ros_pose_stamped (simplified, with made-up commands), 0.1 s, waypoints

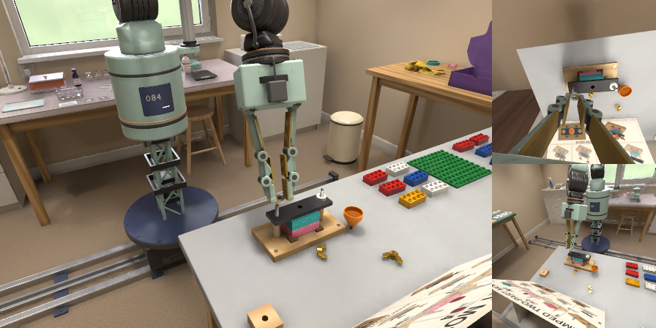R 950 49 141, 35 -8 -93, 26 97 1, 21. Camera 1393 -244 500, -78 39 -49, 46 89 -3
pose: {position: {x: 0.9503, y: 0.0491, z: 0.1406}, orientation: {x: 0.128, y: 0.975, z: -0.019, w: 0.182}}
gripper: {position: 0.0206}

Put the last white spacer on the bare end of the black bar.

pose: {position: {x: 0.9489, y: 0.0448, z: 0.1393}, orientation: {x: 0.128, y: 0.975, z: -0.025, w: 0.178}}
gripper: {position: 0.0153}
